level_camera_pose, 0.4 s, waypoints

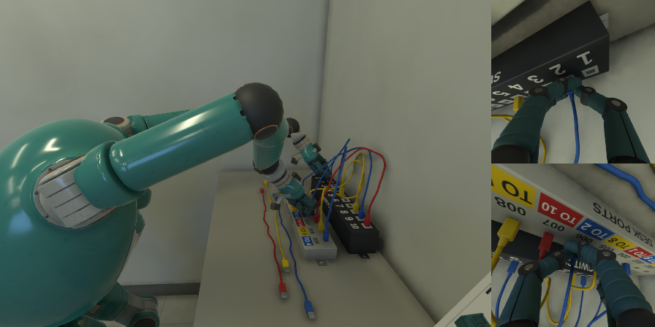R 194 421 752, 61 76 22, -53 18 83, 0, tips 0 -7 142, 12 -5 142, -12 14 147. L 306 385 948, 64 77 -9, 38 -21 90, 0, tips 0 7 143, 12 4 141, -12 -14 146. Base. Camera 479, 0 33 94, 100 1 0
R549605438561576522447518583000t500500500i500500500m500500500 L577596487564577491538479590000t500500500i500500500m500500500 B500500500

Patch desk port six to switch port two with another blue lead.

Rt500525484i500484489m500471484 L576596487562578491539479590000t500472482i500513492m500529486
